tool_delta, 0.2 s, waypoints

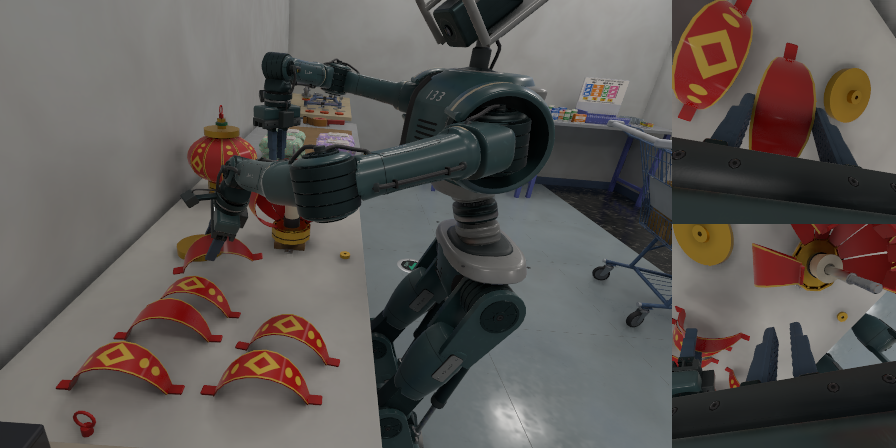R -130 268 991, 0 100 0, 71 0 71, 15. L -247 428 790, -41 88 22, -25 -34 91, 61. Base. Camera 1319, 3 41 91, 100 -8 0

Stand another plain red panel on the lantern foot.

R476480492500500482506 L486494484489488474496 B500500500
